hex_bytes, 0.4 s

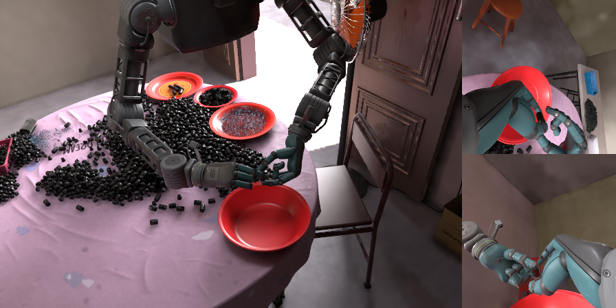R 13 655 723, 89 44 10, 39 -65 -65, 22, tips 15 21 125, 15 73 126, 6 43 74, -10 40 65. L 25 654 727, -92 17 -34, -34 -76 55, 9, tips 16 -29 124, 16 -63 125, 7 -45 63, -10 -43 56. Base. Camera 807, -6 62 78, 100 9 0

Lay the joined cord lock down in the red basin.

7F47FD6EB800800800C6E800800800800800800800800800800800800800800800800800800FFF7FE81380F800800800800800800800800800800800800
